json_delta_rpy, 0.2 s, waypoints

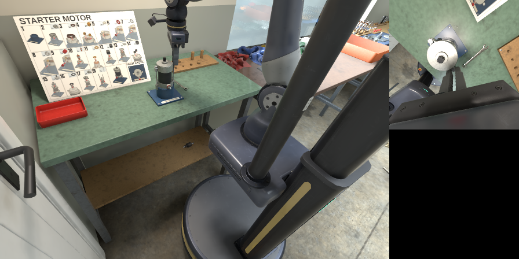R 444 169 1005, 0 0 -100, 95 -31 0, 9. Base. Camera -227 519 1353, 59 -43 -69, -51 -85 9

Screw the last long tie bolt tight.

{"arm": {"position": {"x": 4.0, "y": -0.2, "z": 0.5}, "rotation": {"roll": 0.0, "pitch": 0.0, "yaw": 29.0}, "grip": 0.22}}
